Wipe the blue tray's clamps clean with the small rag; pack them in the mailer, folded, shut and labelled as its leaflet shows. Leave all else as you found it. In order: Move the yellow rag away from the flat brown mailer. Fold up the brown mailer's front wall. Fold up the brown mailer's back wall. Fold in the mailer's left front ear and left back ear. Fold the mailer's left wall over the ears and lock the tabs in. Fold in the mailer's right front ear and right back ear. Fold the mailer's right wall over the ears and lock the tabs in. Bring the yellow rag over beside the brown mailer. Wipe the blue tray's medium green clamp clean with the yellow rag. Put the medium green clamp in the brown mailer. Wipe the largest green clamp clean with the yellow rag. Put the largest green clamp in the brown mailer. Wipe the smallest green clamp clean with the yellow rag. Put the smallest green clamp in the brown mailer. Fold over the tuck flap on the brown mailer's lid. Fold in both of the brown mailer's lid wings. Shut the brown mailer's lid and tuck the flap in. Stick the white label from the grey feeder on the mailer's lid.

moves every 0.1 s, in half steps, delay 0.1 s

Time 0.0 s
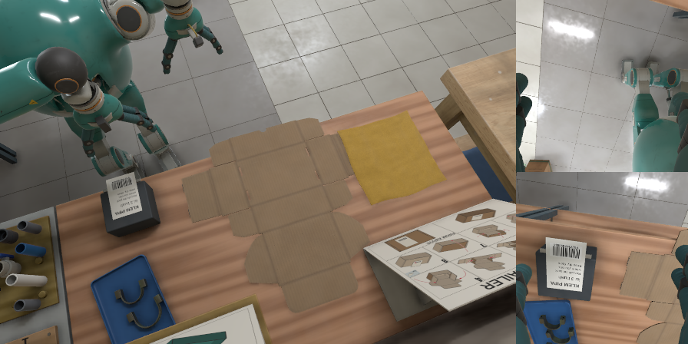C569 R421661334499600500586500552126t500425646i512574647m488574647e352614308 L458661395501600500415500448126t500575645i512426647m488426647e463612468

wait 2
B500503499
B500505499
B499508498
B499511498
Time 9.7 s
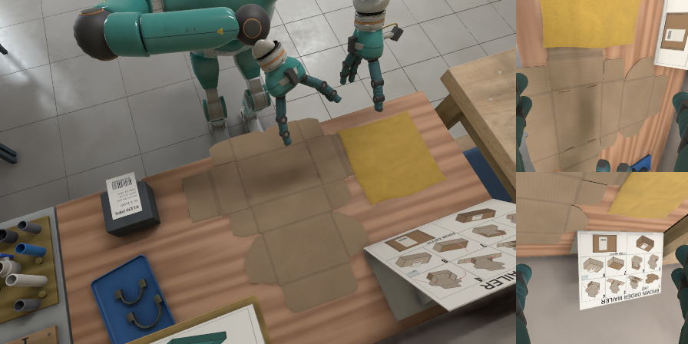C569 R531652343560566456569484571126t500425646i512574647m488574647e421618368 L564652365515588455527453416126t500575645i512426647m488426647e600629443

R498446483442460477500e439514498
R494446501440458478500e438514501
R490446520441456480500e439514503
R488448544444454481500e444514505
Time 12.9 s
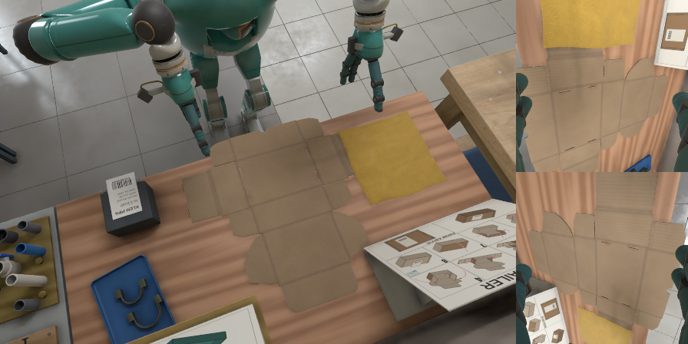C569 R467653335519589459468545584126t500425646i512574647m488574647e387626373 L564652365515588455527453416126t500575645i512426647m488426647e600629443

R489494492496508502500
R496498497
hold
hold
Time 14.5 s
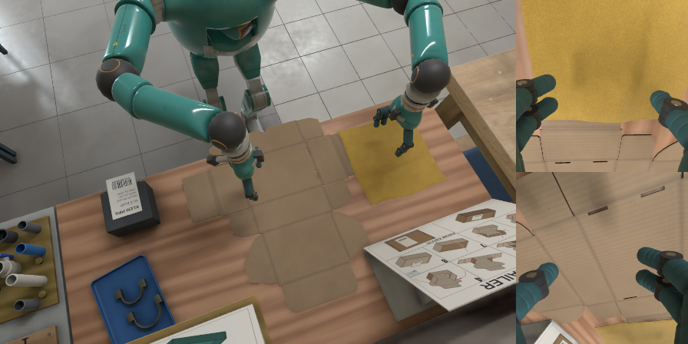C569 R501688319522598498498503600068t500452646i512538647m488538647e424642360 L596691354501600493534493406087t500554646i512450647m488450647e599643433

R535562485511506495500t500509500i500495500m500495500 L531556490510498502500t500498499i500499500m500499500
R513556494505504497500t500510500i500496500m500496500 L513544496504500500500t500502499
R501548497t500512500m500497500 L504536498
R501544497t500503499i500495499m500495499 L500532500
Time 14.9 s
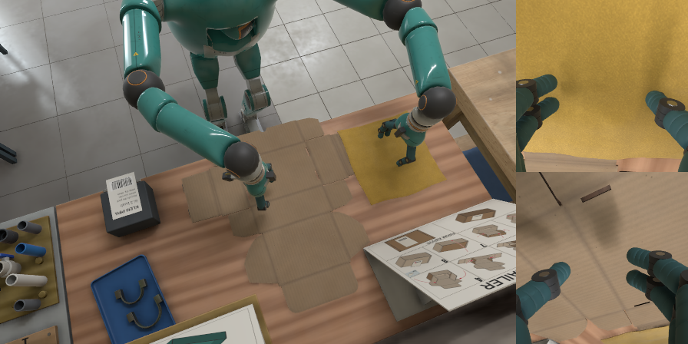C569 R507702317525597505503494600049t500464646i512530647m488530647e435650360 L601703352499600500535501406083t500550646i512451647m488451647e595649426

R500534500t500511497i500489497m500489497 L500520500
R500524500t500504499i500498499m500498499 L500508500
R500518500t500511498i500495499m500495499
R500516500t500498501i500505501m500506501
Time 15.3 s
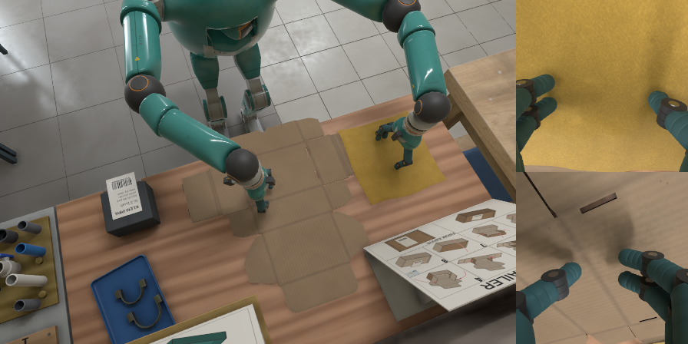C569 R508708316525597504503495600033t500473644i512523645m488523645e434654359 L601706352500600500535500406085t500552645i512450647m488450647e595651426

L500500500
Ri500505501m500505501
Rt500498501
R500500500
L500502500
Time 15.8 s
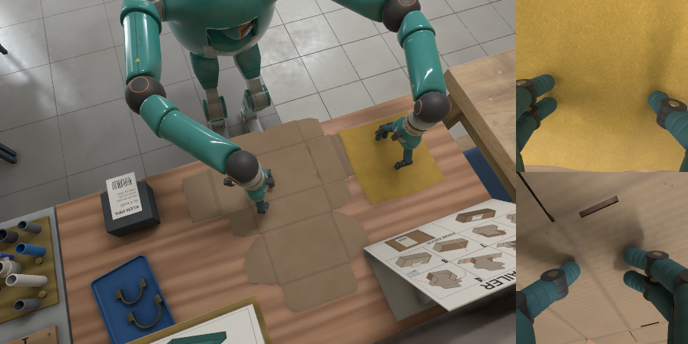C569 R508710316525597504503495600040t500471645i512528646m488528646e434655359 L601706352500600500535500406085t500552645i512450647m488450647e595651426

L500504500
L500508500
L500510500
L500510500
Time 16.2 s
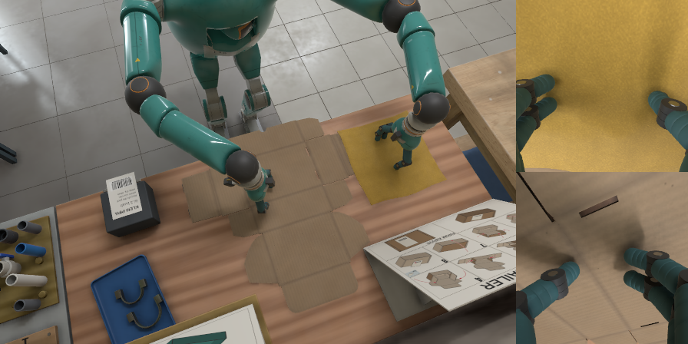C569 R508710316525597504503495600040t500471646i512528646m488528646e434655359 L601708352500600500535500406085t500552645i512450647m488450647e595652426

L500510500
L500510500
L500500500
hold
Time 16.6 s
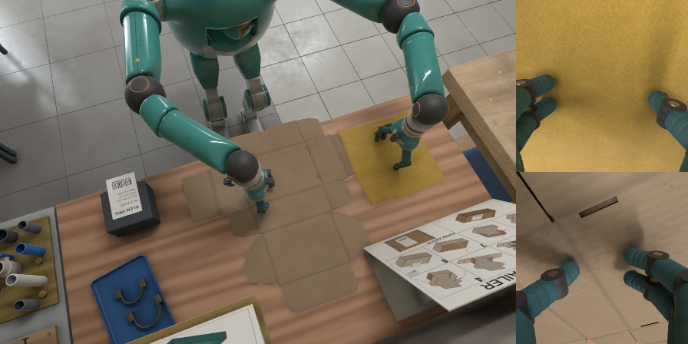C569 R507710316525597504503495600040t500471646i512528646m488528646e434655359 L601708352499600500535500406085t500552645i512450647m488450647e595653426

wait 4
R500502500
R500508500
R500512500
R500518500
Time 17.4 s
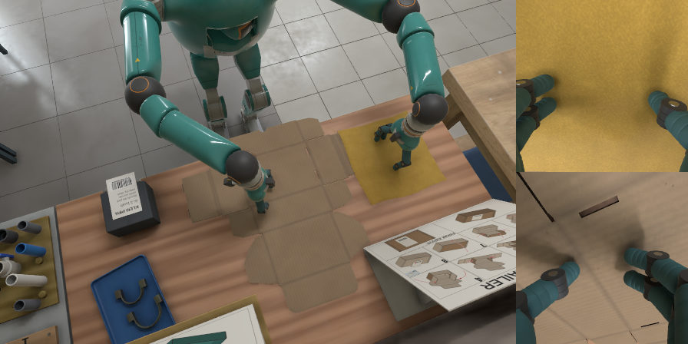C569 R508710316525597504503495600040t500471646i512528646m488528646e434655359 L601708352500600500535500406086t500552645i512449647m488449647e595652426

R500520500i500500501
hold
hold
L505502497
R500524500 L520504499
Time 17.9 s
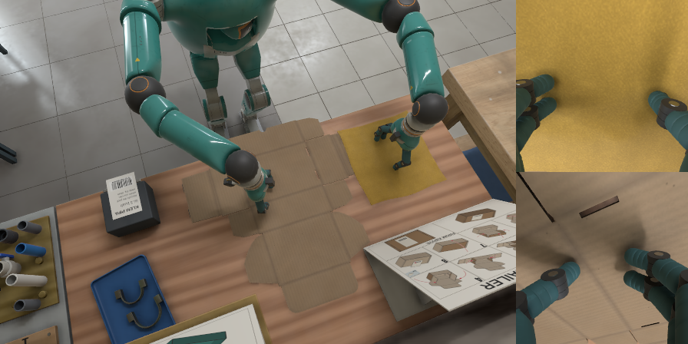C569 R508710316525597504503495600040t500471645i512528646m488528646e434656359 L601708352500600500535500406086t500552645i512449647m488449647e596653426

L533504499
R500526500 L545506500
Ri500500502 L550506498
L553506499
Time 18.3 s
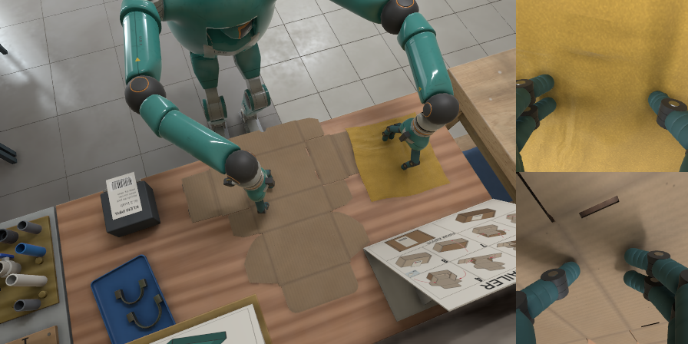C569 R508710316525597504503495600040t500471645i512528646m488528646e434656359 L609708352499600500535500406086t500552645i512449647m488449647e595653425

L551506500
L547506500
L535506499i500501499m500501499
L521506497
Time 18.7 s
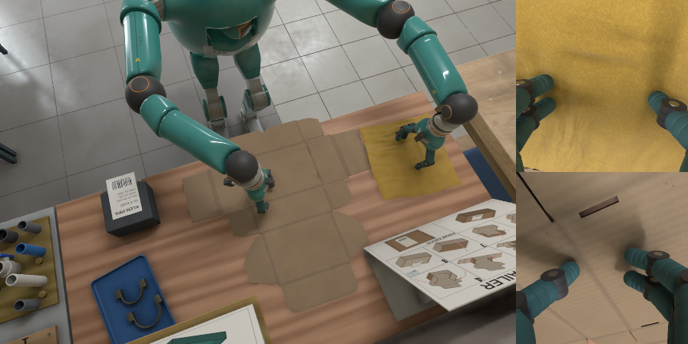C569 R508710316525597504503495600040t500471645i512528646m488528646e434656359 L619708352499600500535500406086t500552645i512449647m488449647e592654422

Ri500501502
Li500501500m500501500
hold
L501498497t500495501i500508501m500508501
Ri500501503 L501482497t500488501i500512501m500513501
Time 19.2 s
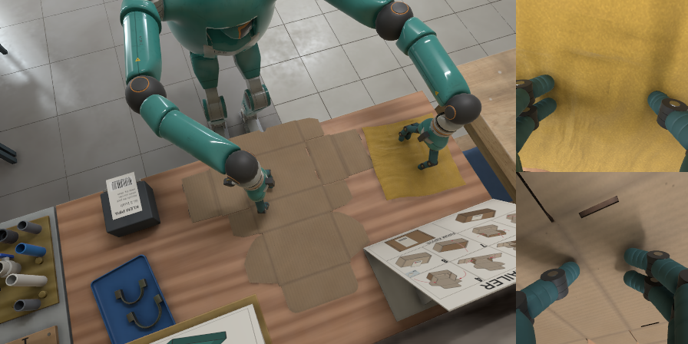C569 R508710316525597504503495600040t500471645i512528646m488528646e434656359 L620709352499600500535500406085t500551645i512450646m488449646e591654421

L496462497t500489500i500506500m500506500
L483444502497500499500i500505500m500505500
L465440506496500500500t500500499i500505500m500505500
Rt500501500i500502502 L445460511494500501500t500501500i500501500m500501500
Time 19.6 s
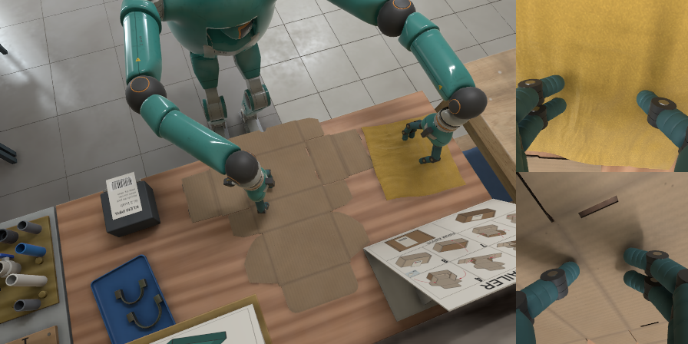C569 R508710316525597505503494600040t500470645i512527647m488528646e435656359 L619701353500600499535499406065t500540646i512459647m488459647e592650422

L427480514492500502500t500494500i500504500m500504500
L416488519490498503500t500499500i500501500m500501500
L404490522489500505500t500499500
Ri500503502 L400490522489500505500
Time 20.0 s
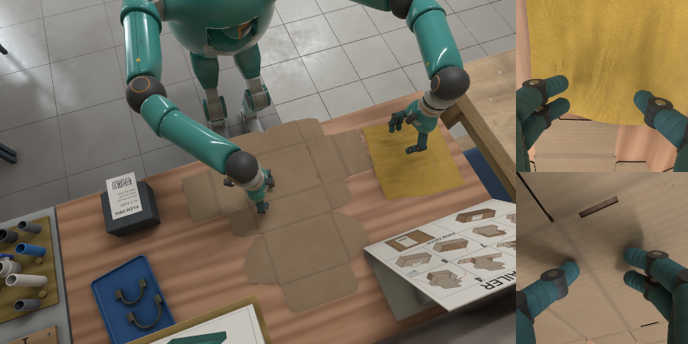C569 R508710316525597505503494600040t500471645i512527647m488528646e435656359 L604694356500600492535493407059t500538646i512462647m488463647e600646434

L398488523488500503500
L398488523488500503500
L400490522488500503500
L400488522488500503500e501484511
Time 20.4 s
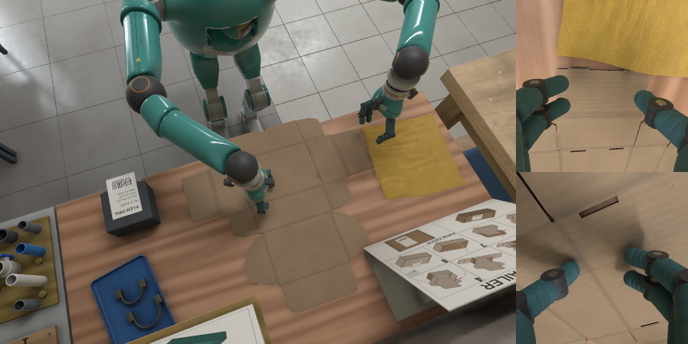C569 R508710316525597505503494600040t500471645i512528647m488528646e435656359 L581691362498599483536485408059t500539645i512462647m488463647e604645442

Ri500503502 L400488522488500503500
L400488522488500503500
L401488521488500503500
L402488523488500503500
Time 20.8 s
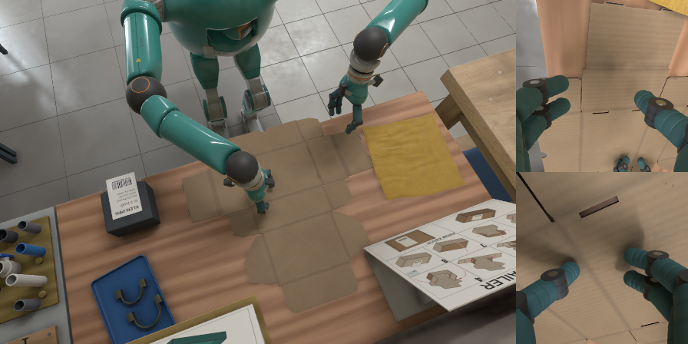C569 R508710316525597505503494600040t500471645i512528647m488528646e435656359 L559688367497596473536476410059t500539645i512462647m488463647e604642443

Ri500504502 L400488522488500503500
L400490522488500503500
L401492521490500503500
L412514516492500502500
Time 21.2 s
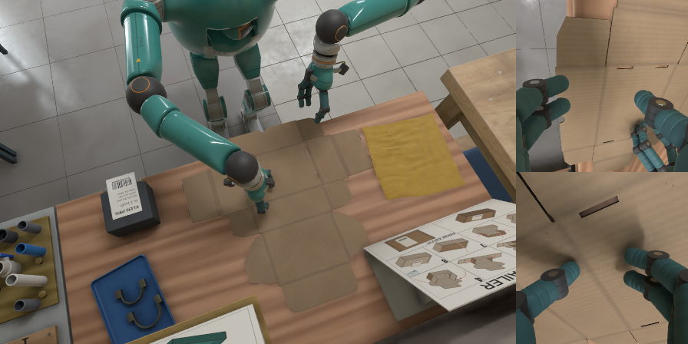C569 R508710316525597505503494600040t500471645i512528646m488528646e434656359 L534685373495593463537467413059t500539645i512462647m488463647e598640433

Rt500501501 L428542508492500502500e473510453
L456566501495500503500e482524467
L480578496494500501500e495536480
L498580492493498499500
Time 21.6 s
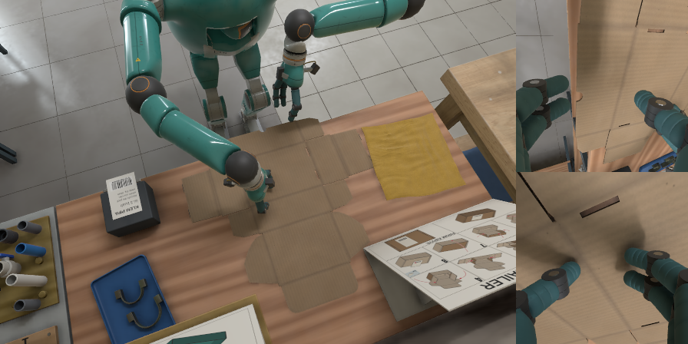C569 R508710316525597504503495600039t500472646i512528647m488528646e434656359 L521693375495591458537463415059t500539645i512462647m488463647e594643426

L504574489492498497500
L503564492494498496500
R501528502 L502550495495500498500
Ri500503502 L503530496
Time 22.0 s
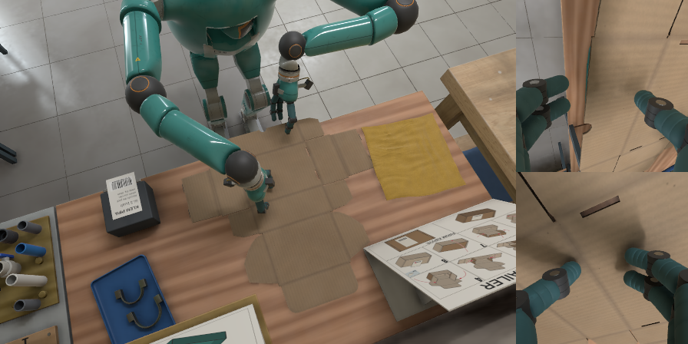C569 R508710316525597504503495600039t500472646i512528647m488528646e434655359 L521709374497588453538458417059t500539645i512462647m488463647e594652424

Rt500499500 L504512498
hold
L501502497
Ri500503502 Lt500498500i500502500m500502500
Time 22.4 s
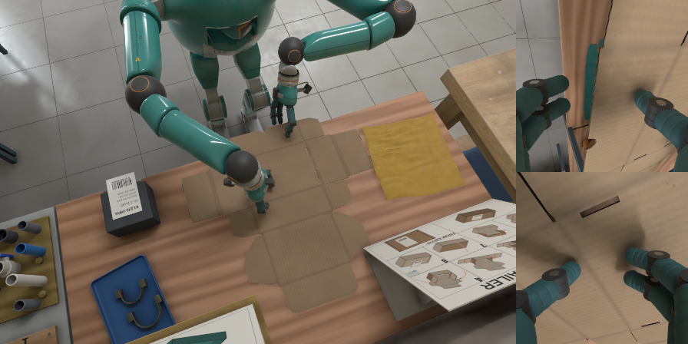C569 R508710316525597504503495600040t500471646i512528646m488528646e434655359 L522712373497588452537457418059t500539645i512462647m488463647e594655424

L505500487t500490500i500510500m500510500
L511500472t500488500i500512500m500512500
L514494464t500488500i500512500m500512500e504488503
L516490463501500502500t500495499i500504499m500505499
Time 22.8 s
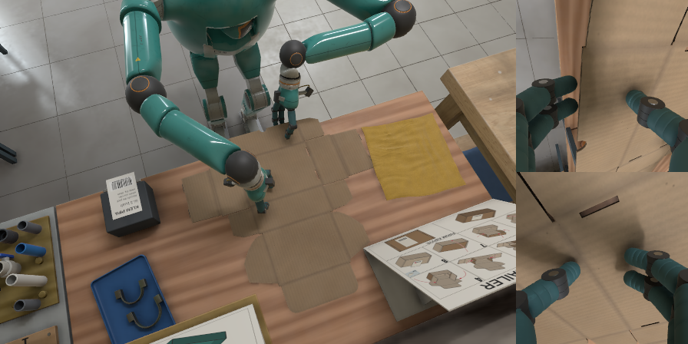C569 R508710316525597504503495600040t500471646i512528646m488528646e434655359 L523712370497588452537457418040t500529645i512471647m488472647e594655424

Rt500499499 L512474470506502504500t500486496i500511497m500511497
L505452482513504505500t500485495i500511497m500513496
L506442479519504506500t500487495i500511497m500515496
Rt500499500 L507442470522504509500t500509503i500496502m500500501
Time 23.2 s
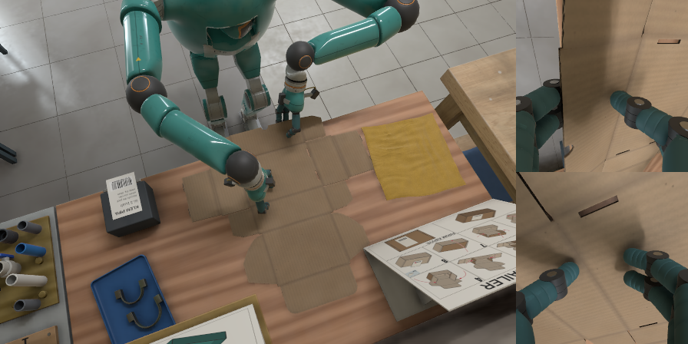C569 R508710316525597505503494600040t500470645i512527646m488528646e435655359 L525705365494591459536463414017t500514641i512482644m488478645e594651424

Rt500502500i500500501m500498500 L511448459525504510500t500512505
Rt500506499i500497500m500496499 L513456449527506509500i500493502m500498501
Rt500508499i500495500m500494499 L515468444527506509500
Ri500496501 L517480438525506510500m500505499
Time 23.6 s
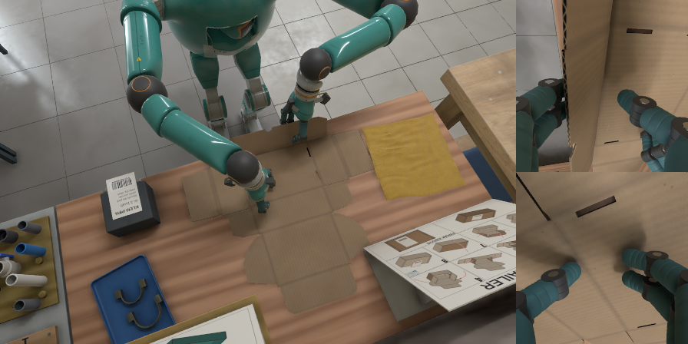C569 R508710317525597505503494600033t500475644i512524644m488524646e435656360 L527695356486597480534486407034t500524646i512473647m488472648e589647419

Rt500502500i500499502m500499500 L518494436522506509500i500503500m500507499
R496526495t500499500i500501502m500502500 L518506436520504508500m500508499
Rt500498501i500502502m500503501 L518516442516502506500i500505499m500509498
R495528498t500496501m500503501 L516522450512502503500i500506499m500509498
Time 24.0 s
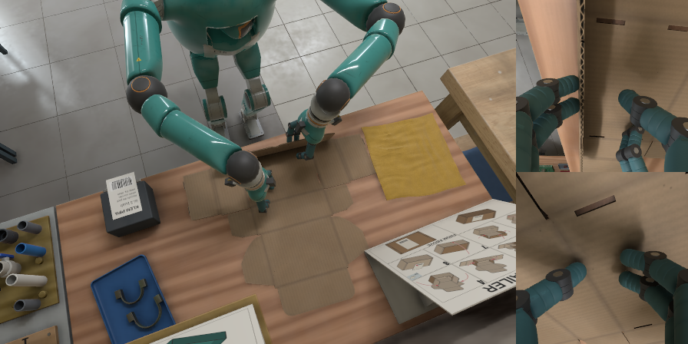C569 R508711317525597505503495600030t500477644i512524644m488524645e435656360 L530695345479598494531501405034t500524646i512472648m488473648e582648412

Ri500502502 L514524460i500507499m500509498
Ri500503502m500502500 L511524468503500501500i500507498m500508497
Rt500496502 L508518480502500499500i500507498
L505512488i500507498
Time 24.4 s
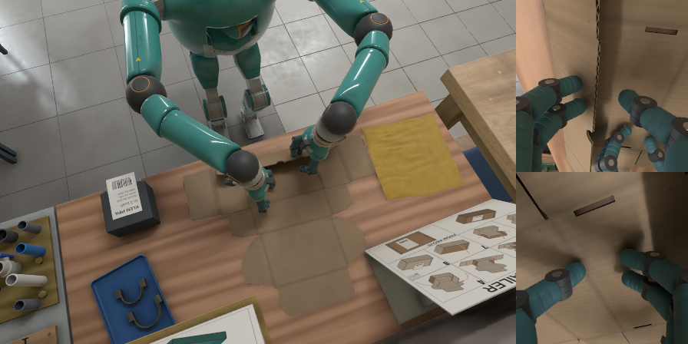C569 R508711317526597504503495600031t500476644i512524644m488526646e434656359 L532698338477597500530507405031t500524646i512474647m488478646e574651407

Li500508498
Rt500495501 Li500509498
R494530496 L504508494t500498500i500507498m500503499
L499504507t500494500i500503499m500501500
L494498523495498498500i500502499m500499500
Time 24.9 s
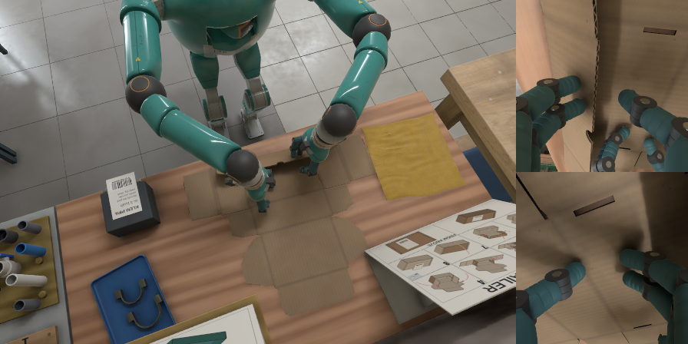C569 R508711317526597504503495600032t500476644i512523644m488527646e434656359 L533699338478597500530507405031t500524646i512473647m488477646e573651406

Rt500495502 L488492539492498497500t500494500
L483488548492498497500t500494500
L481494547495500498500t500495500
L480502541497500499500t500494500m500499501e523492520
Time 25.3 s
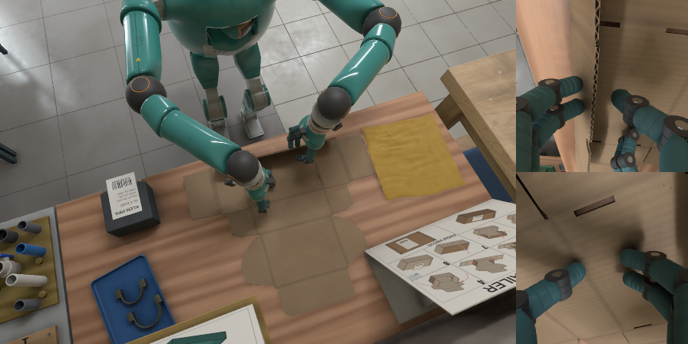C569 R508711317526597504503495600032t500476643i512524644m488527646e434656359 L530696346480598495532502405023t500516646i512475646m488476646e581650412

L478510533t500495500e512490512
L478514524500500500500t500495500e508500507
L486512513t500494500
L495508504t500496498i500503500m500505499
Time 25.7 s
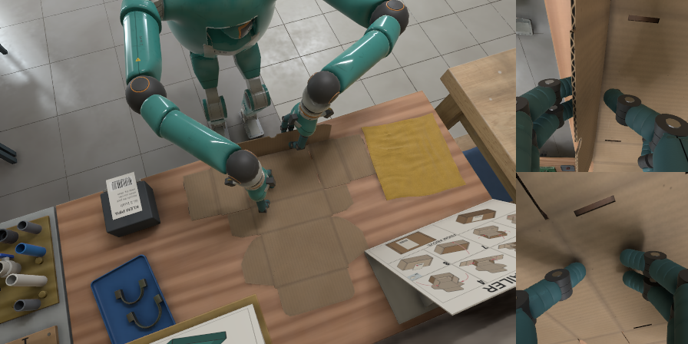C569 R508711317526597504503495600032t500477643i512524644m488527646e434656359 L526698354480598493532499405018t500510646i512475646m488475647e585649415

Lt500499500i500500501m500502500
Lt500499500i500504500m500505500
Li500505500m500501500
Li500506500
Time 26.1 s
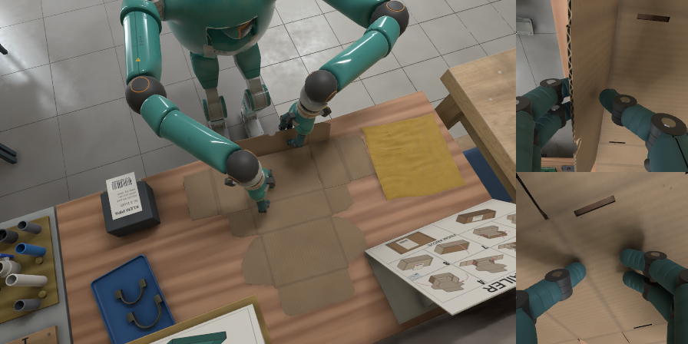C569 R508711317526597504503495600032t500477643i512524644m488527646e434656359 L525698355480598493532500405012t500506645i512476647m488477647e585649415

Li500505500m500499500
Li500505500
Lt500496499i500504499m500504499
Lt500486493i500511496m500513496
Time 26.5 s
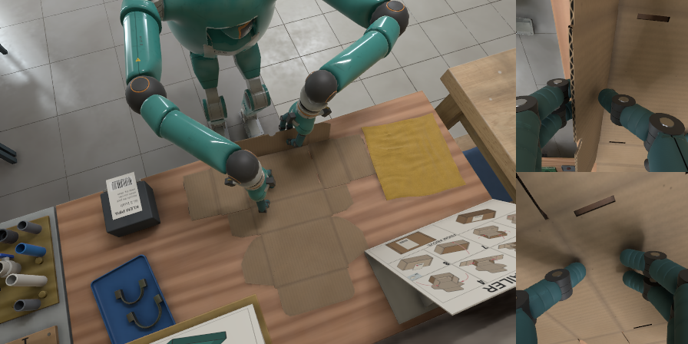C569 R508711317526597504503495600032t500477643i512524644m488527646e434656359 L525698355480598493532500405009t500505645i512482647m488478647e585649415

L500502496t500477486i500519492m500520493
L501504493t500478485i500520491m500520492
Lt500478485i500520491m500520492
Lt500479486
